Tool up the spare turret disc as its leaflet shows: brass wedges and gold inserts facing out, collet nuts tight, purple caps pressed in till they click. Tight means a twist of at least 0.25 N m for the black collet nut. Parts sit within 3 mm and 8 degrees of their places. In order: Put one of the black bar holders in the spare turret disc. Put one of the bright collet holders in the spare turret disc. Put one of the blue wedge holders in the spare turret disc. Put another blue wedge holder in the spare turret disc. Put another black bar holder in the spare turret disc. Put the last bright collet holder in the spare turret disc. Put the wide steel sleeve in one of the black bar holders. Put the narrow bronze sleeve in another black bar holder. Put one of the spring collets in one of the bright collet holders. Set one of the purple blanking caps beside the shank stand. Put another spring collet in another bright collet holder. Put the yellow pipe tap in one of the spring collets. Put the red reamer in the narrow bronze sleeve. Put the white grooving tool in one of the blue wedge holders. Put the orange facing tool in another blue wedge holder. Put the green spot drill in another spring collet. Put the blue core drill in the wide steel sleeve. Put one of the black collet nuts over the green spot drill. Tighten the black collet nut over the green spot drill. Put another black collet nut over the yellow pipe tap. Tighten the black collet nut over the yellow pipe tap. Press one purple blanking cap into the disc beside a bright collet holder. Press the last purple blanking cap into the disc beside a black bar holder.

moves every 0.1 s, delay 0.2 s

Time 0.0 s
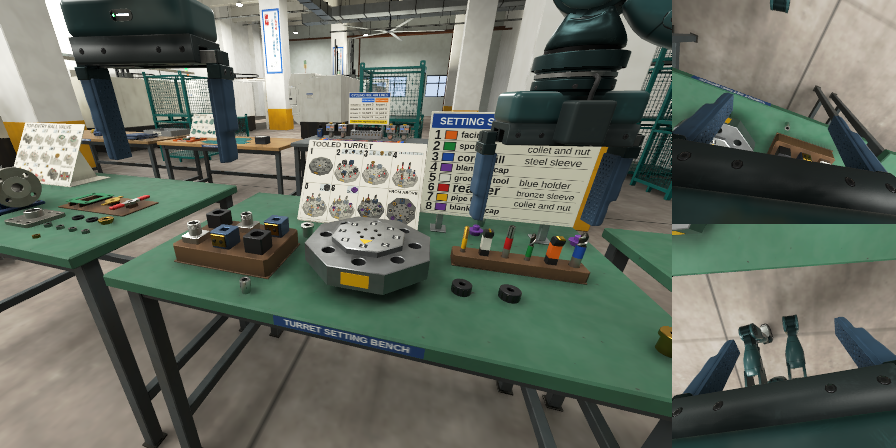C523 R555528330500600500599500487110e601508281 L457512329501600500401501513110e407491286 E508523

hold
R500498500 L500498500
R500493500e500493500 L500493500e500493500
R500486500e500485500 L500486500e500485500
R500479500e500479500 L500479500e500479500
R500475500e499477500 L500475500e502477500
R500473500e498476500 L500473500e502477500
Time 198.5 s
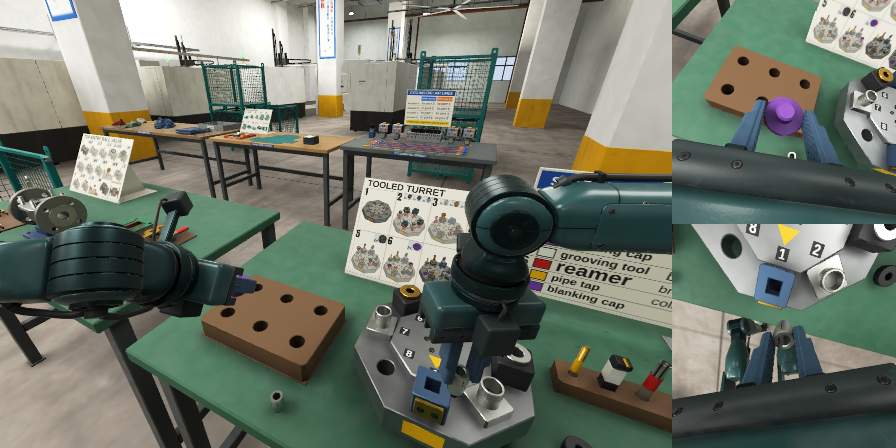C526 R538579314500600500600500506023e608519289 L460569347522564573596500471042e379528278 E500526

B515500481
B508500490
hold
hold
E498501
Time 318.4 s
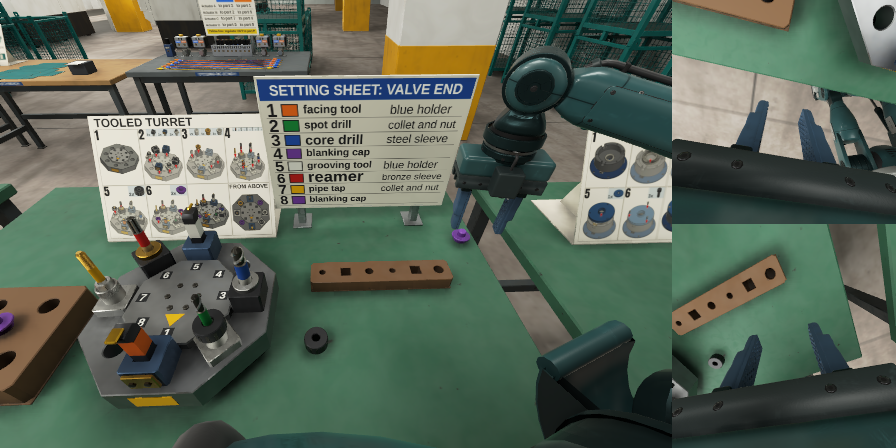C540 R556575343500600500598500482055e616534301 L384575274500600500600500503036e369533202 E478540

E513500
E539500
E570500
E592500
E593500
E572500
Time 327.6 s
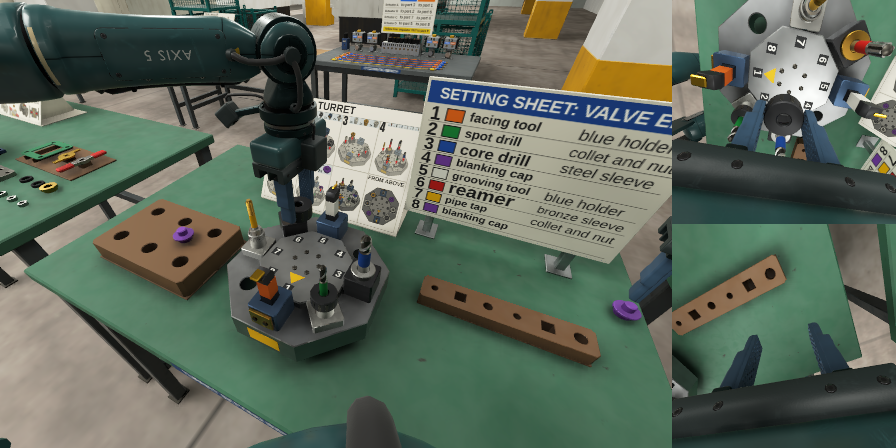C540 R600575305500600500579500439055e634534240 L479568348500600500531500595042e415511310 E506540

L458499526501468500500
L470499519500476501500
L482499512500485501500
L492500506500493501500
hold
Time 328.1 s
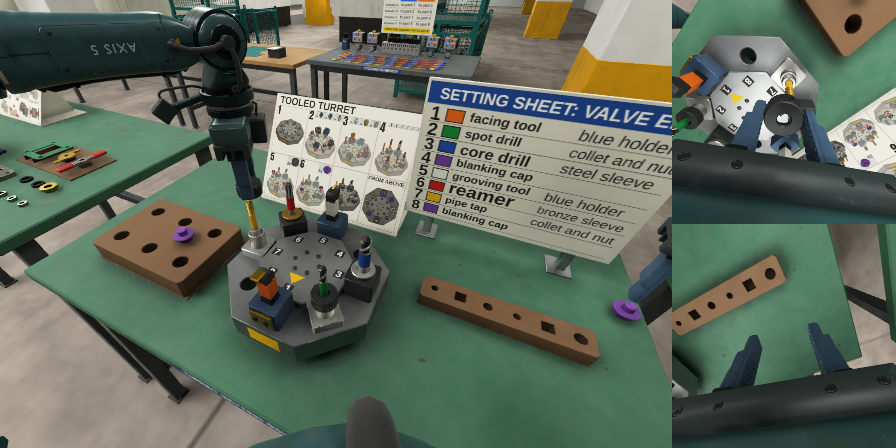C540 R600575305500600500579500439055e635534240 L460568360500600500481500598042e407512307 E506540

hold
hold
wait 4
L500504499
L500509499
L500514500
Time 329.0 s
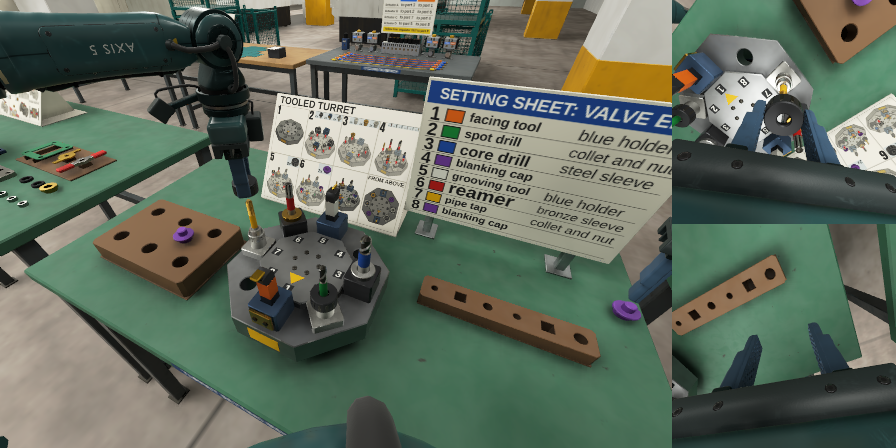C540 R600575305500600500579500439055e634534240 L459568361500600500479500598042e407512307 E506540

L500516500
L500517500
L500517500
L500520500
L500522500
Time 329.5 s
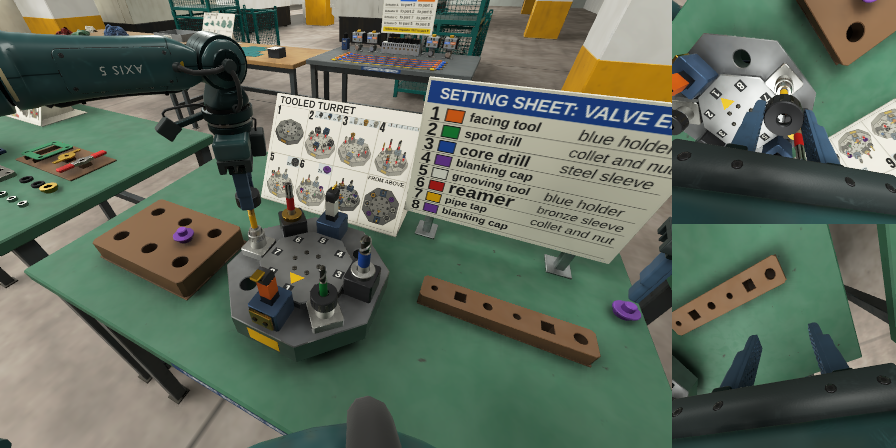C540 R600575305500600500579500439055e634534240 L459576360500600500479500598042e406516308 E506540

L500524500
L500525500
L500521500
L500516499
L500510500
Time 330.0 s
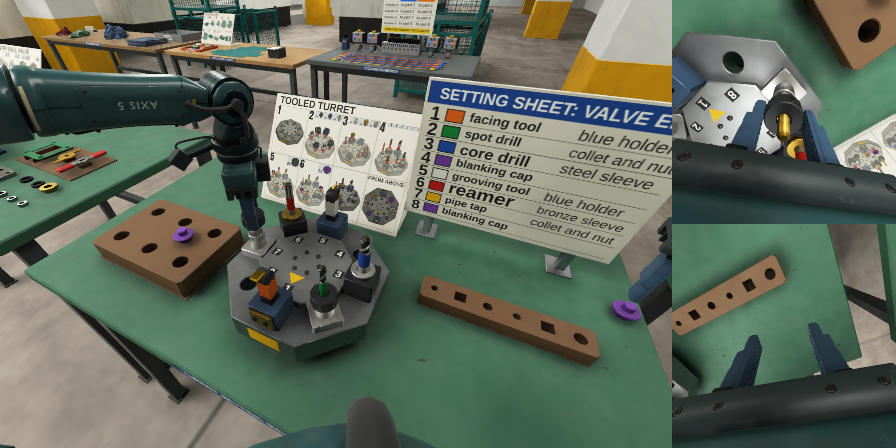C540 R600575305500600500579500439055e634534240 L459588360500600500479500598042e406521310 E506540

L500507500
hold
hold
hold
L500502500500516500500e500500500
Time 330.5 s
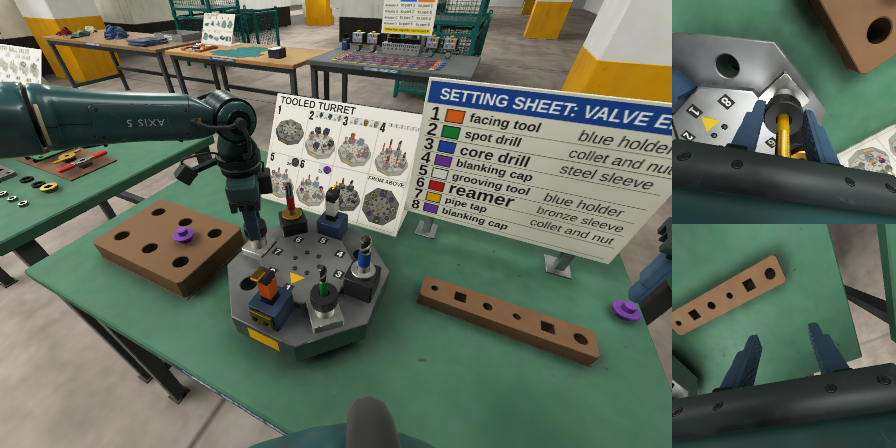C540 R600575305500600500579500439055e635534240 L459592360500600500479500598042e406522310 E506540

L500502500500534500500
L501502500500547500500
L501502500500554499500
L501502500500558499500e499505501
L501502500500559500500
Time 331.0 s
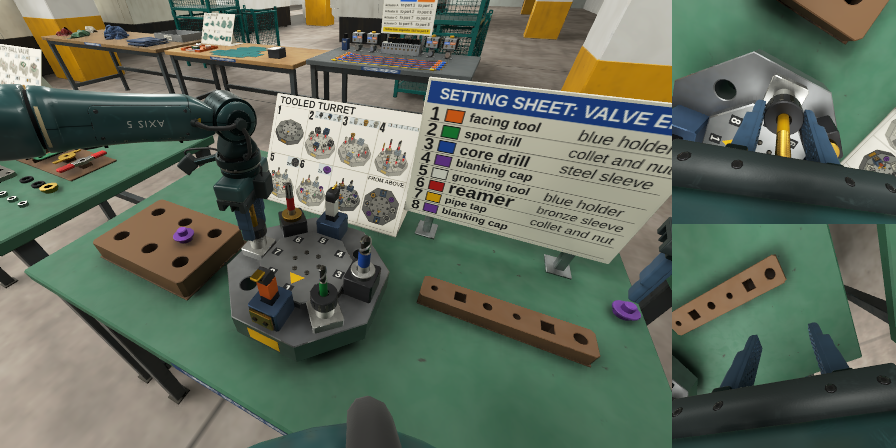C540 R600575305500600500579500439055e635534240 L459592360500600500538500592042e406524310 E506540

L501502500500559500500
L501502500500559500500
L501502500500559500500e499503500
L501502500500558500500
L502502500500558500500
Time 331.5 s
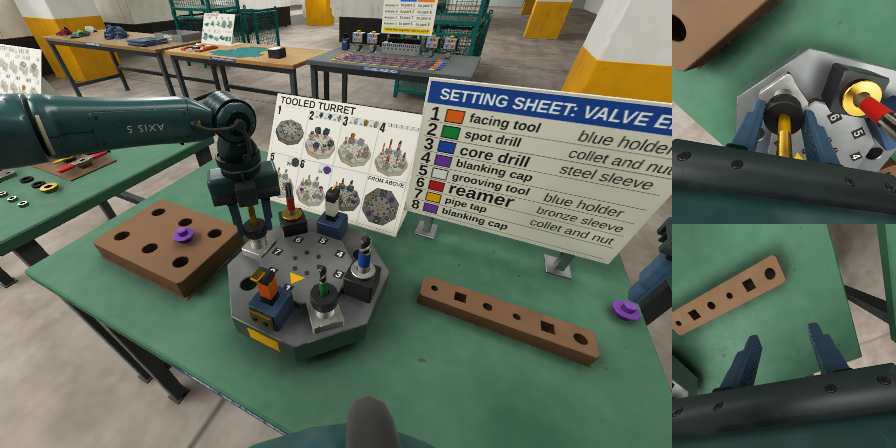C540 R600575305500600500579500439055e635534240 L459592361500600501599500512042e405526310 E506540

L502502500500559500500
L502502500500559500500
L501502500500559500500e499504500
L501502500500559500500
L501502500500559500500
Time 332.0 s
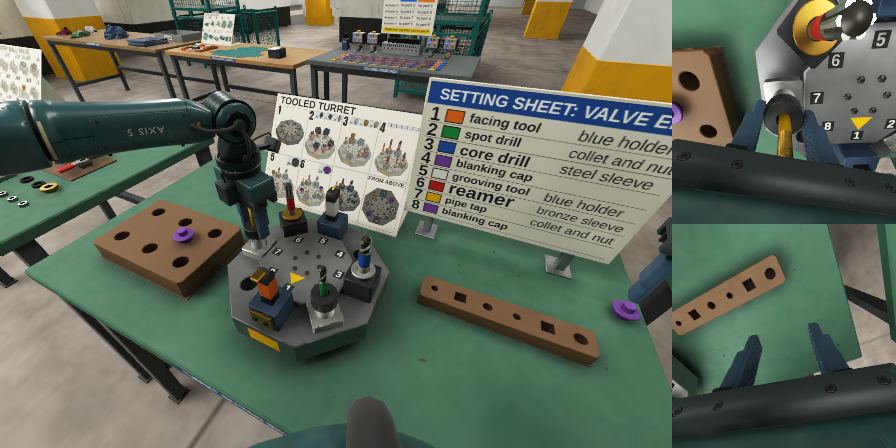C540 R600575305500600500579500439055e635534240 L460592361500600501560501420042e404528310 E506540

L501502500500558500500e501501501
L501502499500558500500
L501502499500559500500
L501502499500559500500
L501502499500559500500
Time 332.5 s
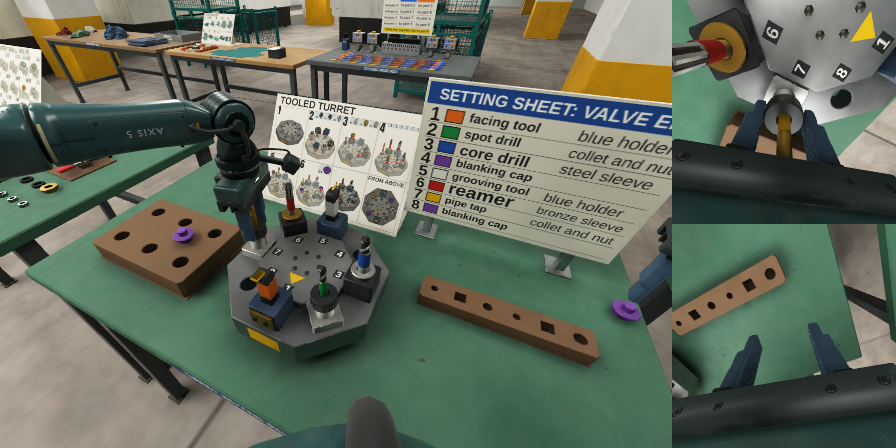C540 R600575305500600500579500439055e635534240 L460592360501600500460501408042e404529310 E506540

L501502499500559500500
L501502499500559500500e501502501
L501502499500557500500
L501502500500551500500
L501502500499543500500
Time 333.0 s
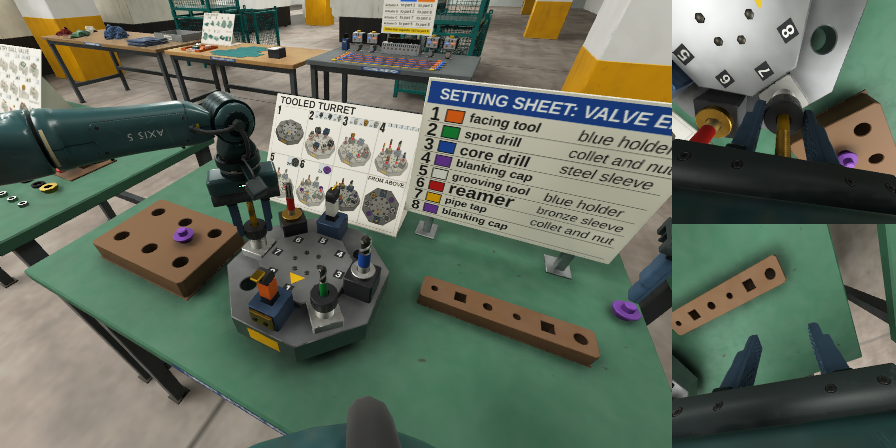C540 R600575305500600500579500439055e635534240 L459592360501600500401501488042e404531310 E506540

L501502500499526500500
L501502500500510500500
hold
hold
L501502500500501500515
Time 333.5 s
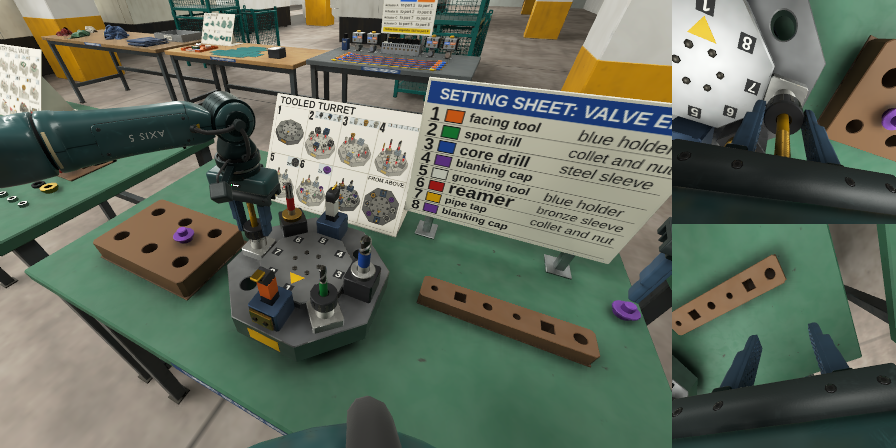C540 R600575305500600500579500439055e635534240 L459592360500600500404501528042e404532311 E506540

L501502500500501500511
hold
hold
L500500499500497500500
L500500500500483500500
L500499500500467500500e501495500
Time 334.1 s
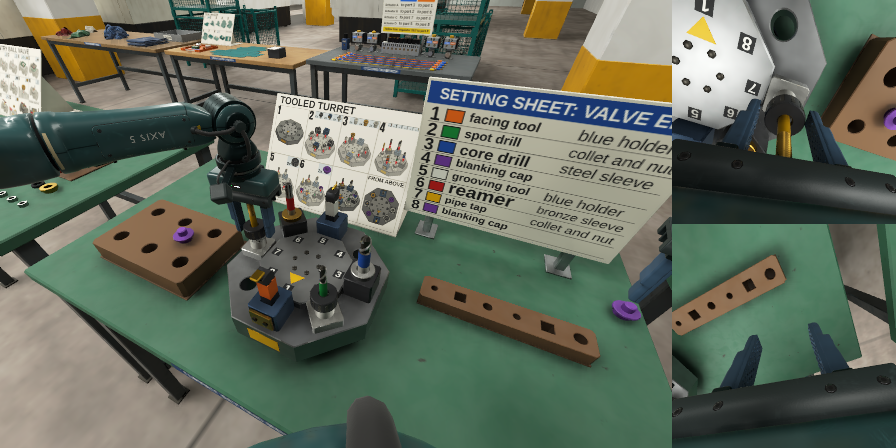C540 R600575305500600500579500439055e635534240 L460593360500600500404500529053e404532311 E506540

L501499500500454500500
L501499500500447500500
L500500500500443500500
L500500500500442500500
L500500500500442500500e501495500
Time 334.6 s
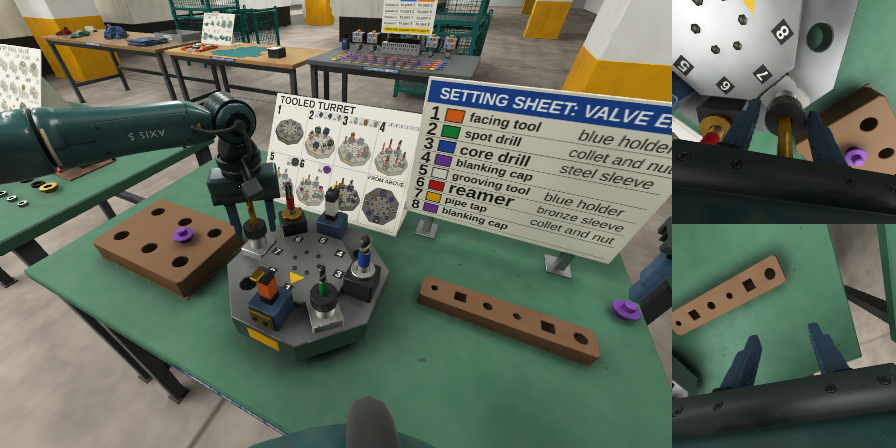C540 R600575305500600500579500439055e634534240 L460592360501600500409501458053e404530311 E506540

L500500500500442500500
L500500501500442500500
L500500501500442500500
L500500501500442500500
L500500500500442500500e501495500
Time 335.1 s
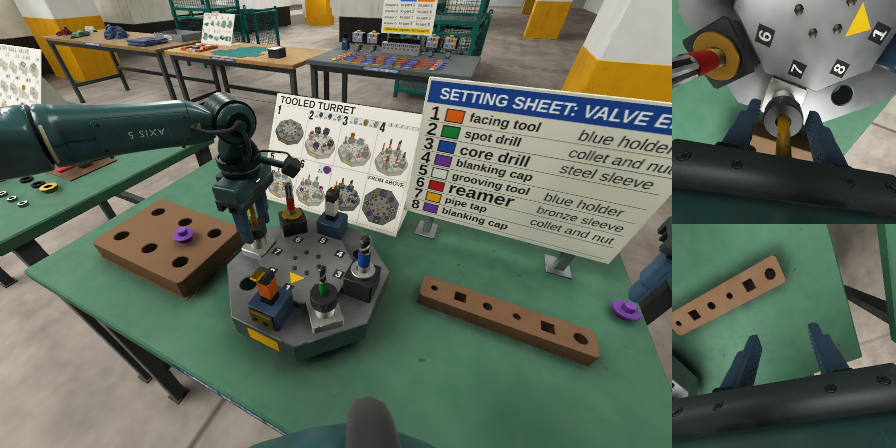C540 R600575305500600500579500439055e634534240 L460592360501600500492500400053e404529311 E506540

L500500500500442500500
L500500500500442500500
L500500501500442500500
L500500501500442500500
L499500500500442500500e502494500
